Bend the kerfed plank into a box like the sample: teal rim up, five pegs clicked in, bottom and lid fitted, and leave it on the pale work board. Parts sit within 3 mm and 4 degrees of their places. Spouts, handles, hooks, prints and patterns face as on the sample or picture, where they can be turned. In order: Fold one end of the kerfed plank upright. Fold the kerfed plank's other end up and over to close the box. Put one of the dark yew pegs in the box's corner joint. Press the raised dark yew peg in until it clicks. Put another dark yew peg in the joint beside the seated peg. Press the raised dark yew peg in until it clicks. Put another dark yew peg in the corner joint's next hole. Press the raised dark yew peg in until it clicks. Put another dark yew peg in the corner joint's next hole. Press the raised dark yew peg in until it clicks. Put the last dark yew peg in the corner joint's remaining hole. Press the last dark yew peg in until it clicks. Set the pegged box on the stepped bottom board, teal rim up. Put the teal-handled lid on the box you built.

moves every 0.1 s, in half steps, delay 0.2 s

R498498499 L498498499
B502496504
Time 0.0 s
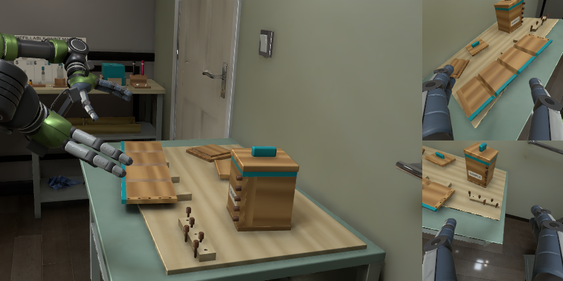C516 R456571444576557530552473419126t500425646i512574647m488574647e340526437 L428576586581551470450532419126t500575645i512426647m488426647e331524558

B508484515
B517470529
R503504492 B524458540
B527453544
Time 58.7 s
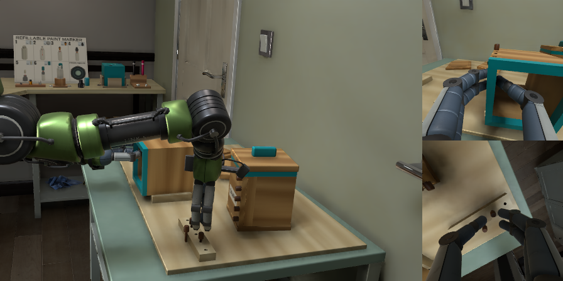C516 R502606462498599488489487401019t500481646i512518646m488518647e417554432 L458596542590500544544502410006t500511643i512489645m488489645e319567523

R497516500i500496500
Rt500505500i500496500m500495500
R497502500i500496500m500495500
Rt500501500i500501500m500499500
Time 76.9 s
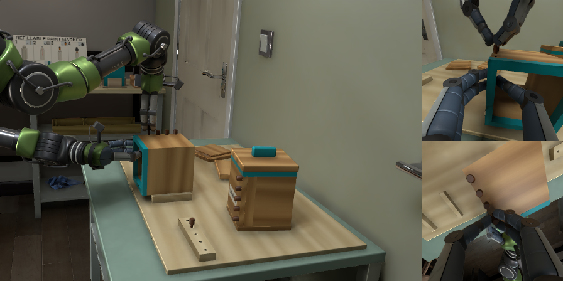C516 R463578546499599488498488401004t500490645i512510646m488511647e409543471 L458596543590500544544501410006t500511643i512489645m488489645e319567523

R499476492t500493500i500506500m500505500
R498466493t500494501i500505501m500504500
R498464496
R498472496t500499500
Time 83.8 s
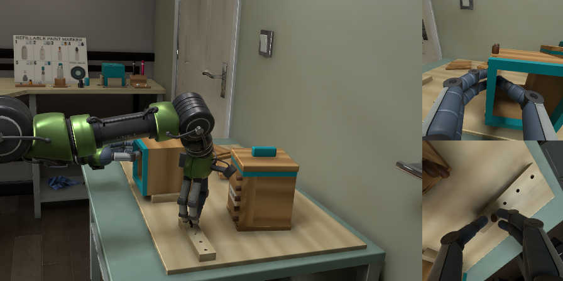C516 R497610477495599488465487407013t500484646i512514647m488515647e412556438 L458596542590500544544502410006t500511643i512489645m488489645e319567523

Rt500504498i500497499m500498499
Rt500501500i500499500m500498500
Rm500501500
Rt500502500i500499500m500499500
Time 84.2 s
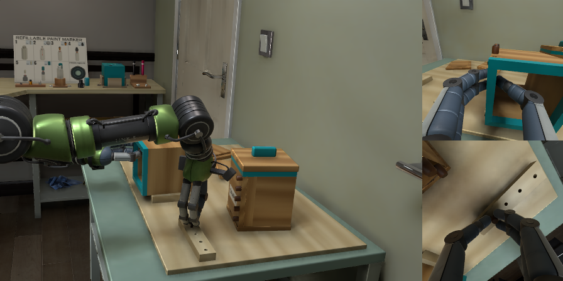C516 R497612477495599488465487407004t500489645i512510646m488512646e412556438 L458596542590500544544502410006t500511643i512489645m488489645e319567523

R498492499
R498484499t500503499i500498499m500498500
R498470499
R497454500
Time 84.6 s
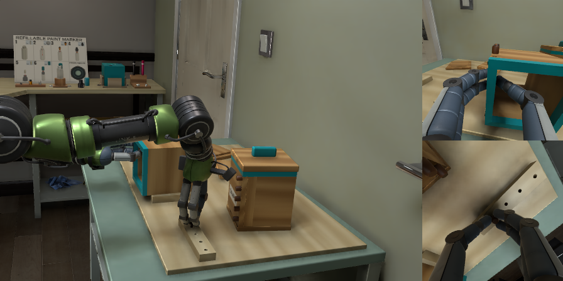C516 R497611477495599488465487407003t500490645i512510647m488512646e412556438 L458596542590500544544502410006t500511643i512489645m488489645e319567523

R493436509
R484422521500498500500
R474416540500494500500t500501500i500499500
R463414557500490500500
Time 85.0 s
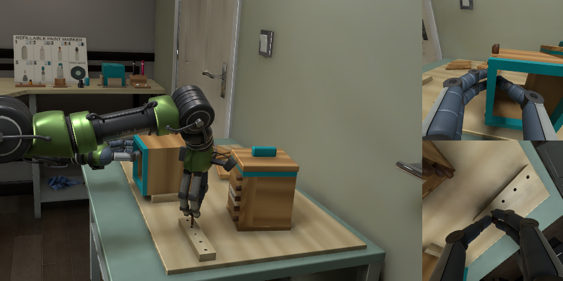C516 R497606477496599488465487407003t500491645i512509646m488512647e412556438 L458596542590500544544502410006t500511643i512489645m488489645e319567523

R454416573500488500500
R449416579500486500500m500499500
R446416582499486502500
R445418584499486502500
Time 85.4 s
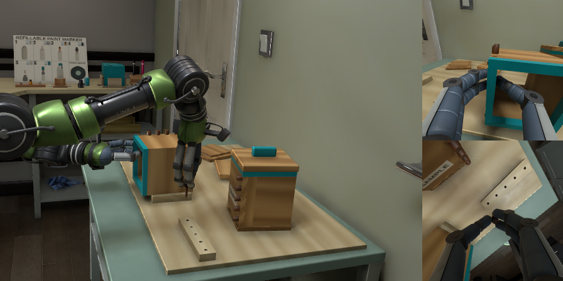C516 R492591486497599488469487406003t500490646i512509647m488511647e412555441 L458596542590500544544502410006t500511643i512489645m488489645e319567523

R445422584500486503500t500501499
R444428586502486501500
R443444587502486501500
R440464590500486500500
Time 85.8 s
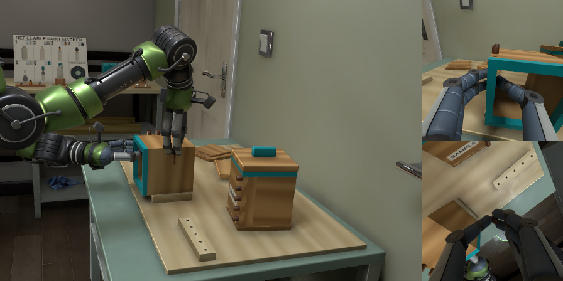C516 R483577500497599487477487404003t500490646i512509647m488512647e412553449 L458596542590500544544501410006t500511643i512489645m488489645e319567523

R438484593500486500500
R437496598500486500500
R437502598502486501500
R437506598502486501500
